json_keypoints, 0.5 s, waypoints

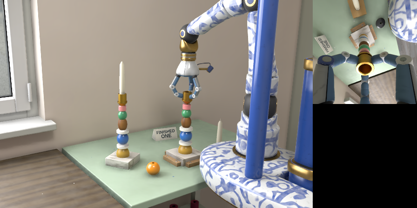R 380 50 262, -3 2 -100, -55 83 4, 31, tips 0 -24 132, 21 11 132, -20 11 132. Base. Camera -719 966 613, 79 -55 -26, -57 -82 1
{"arm": {"points": [383.7, 47.1, 381.8, 394.3, 28.7, 260.9, 366.2, 71.2, 262.8], "thumb": [0.0, -24.0, 131.7], "index": [20.8, 11.5, 131.8], "middle": [-19.7, 11.4, 131.6]}, "base": [0.0, 0.0, 0.000]}

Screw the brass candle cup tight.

{"arm": {"points": [383.5, 47.1, 381.4, 370.5, 33.9, 261.4, 388.7, 65.1, 261.5], "thumb": [0.0, -13.9, 126.7], "index": [5.9, 3.3, 122.9], "middle": [-6.6, 3.4, 122.5]}, "base": [-0.1, -0.1, 0.000]}
